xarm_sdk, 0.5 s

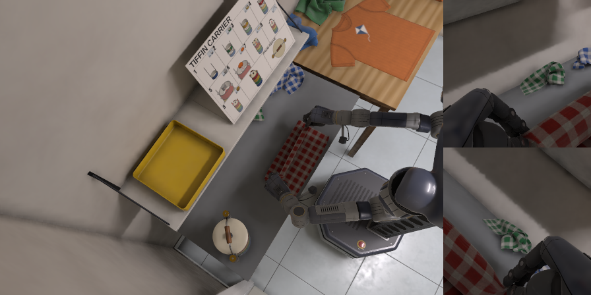R 463 -38 87, 41 10 -91, 88 23 42, 0, tips 13 39 125, 25 48 125, 6 52 126, -10 43 56, -22 42 51. L 457 246 86, 33 -41 -85, -90 15 -42, 0, tips 16 -40 125, 25 -50 125, 8 -47 125, -10 -43 56, -22 -42 51. Base. Camera 296 580 1484, 29 -21 -93, -82 -56 -13
right.set_servo_cartesian([463.3, -38.0, 86.7, 155.3, 0.3, 104.8])
right.set_gripper_position(0)
right.move_thumb(13.0, 39.1, 124.9)
right.move_index(24.9, 47.8, 125.0)
right.move_middle(5.6, 52.4, 125.9)
right.move_ring(-10.0, 43.3, 55.8)
right.move_little(-21.7, 41.8, 50.9)
left.set_servo_cartesian([456.7, 246.5, 85.5, -154.0, -18.4, -108.2])
left.set_gripper_position(0)
left.move_thumb(15.9, -40.0, 125.2)
left.move_index(24.8, -49.7, 125.3)
left.move_middle(7.5, -46.6, 125.1)
left.move_ring(-9.8, -43.3, 55.6)
left.move_little(-21.8, -42.0, 50.7)
base.move(0.0, 0.0, 0.0)

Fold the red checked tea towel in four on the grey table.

right.set_servo_cartesian([420.8, -38.9, 51.0, 152.6, 0.4, 104.7])
right.move_thumb(17.2, 64.1, 114.6)
right.move_index(20.4, 37.7, 120.5)
right.move_middle(5.0, 40.7, 119.7)
right.move_ring(-10.1, 43.5, 55.6)
right.move_little(-21.0, 41.0, 51.8)
left.set_servo_cartesian([414.6, 246.5, 50.3, -151.6, -17.9, -108.8])
left.move_thumb(17.6, -65.0, 114.3)
left.move_index(20.1, -37.8, 120.5)
left.move_middle(4.7, -37.1, 119.5)
left.move_ring(-9.9, -43.6, 55.4)
left.move_little(-21.4, -42.0, 50.7)
base.move(-0.1, 0.0, 0.0)
